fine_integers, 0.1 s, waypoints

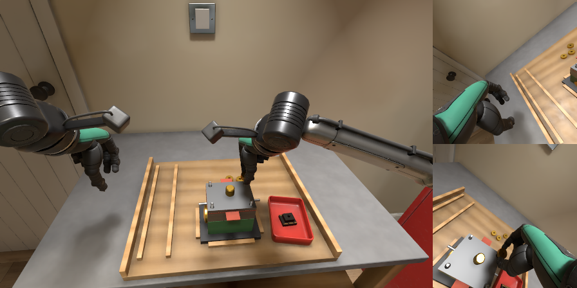R 509 -111 147, 0 0 -100, 100 1 0, 9, tips 15 30 124, 15 62 125, 7 45 63, -10 42 56, -22 41 51. L 483 181 186, 0 0 -100, -100 -1 0, 35, tips 15 -22 125, 24 -72 126, 7 -72 126, -10 -41 66, -21 -39 59. Base. Camera 152 -8 483, 82 -8 -57, -9 -100 1
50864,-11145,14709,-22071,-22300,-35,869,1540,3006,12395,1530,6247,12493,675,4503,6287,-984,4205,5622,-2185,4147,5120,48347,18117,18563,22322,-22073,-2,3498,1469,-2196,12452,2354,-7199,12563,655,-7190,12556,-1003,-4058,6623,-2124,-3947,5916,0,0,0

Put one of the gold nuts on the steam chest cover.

50786,-11135,14172,-22118,-22370,5,0,1638,3987,12140,1737,5263,12164,672,4508,6283,-992,4224,5595,-2113,4067,5198,48280,18111,18640,22324,-22073,-2,3571,1483,-2242,12454,2448,-7244,12561,657,-7184,12559,-1005,-4058,6638,-2124,-3954,5865,49,1,1
